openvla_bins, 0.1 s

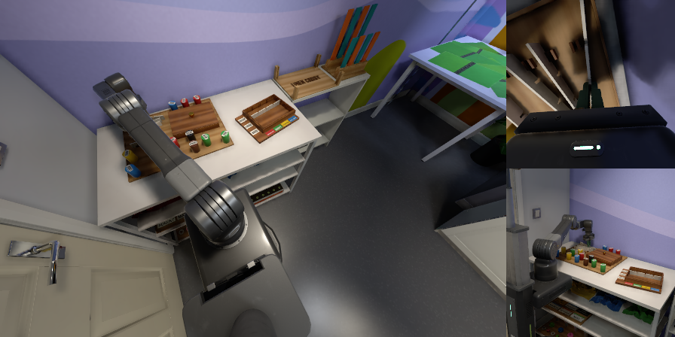R -615 -288 971, -1 45 89, -19 -88 44, 3. Base. Camera 720, 0 -51 -86

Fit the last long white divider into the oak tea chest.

129 124 122 128 128 128 0 128 128 128
